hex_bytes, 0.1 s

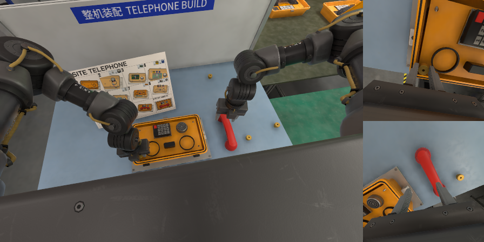R 197 626 327, -1 100 0, 100 1 -10, 62. L -178 665 170, 0 100 0, 99 0 14, 26. Base. Camera 1559, 0 89 45, 100 0 0

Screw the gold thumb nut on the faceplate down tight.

8008008008008008006FC8028037FC800800759D00800800800
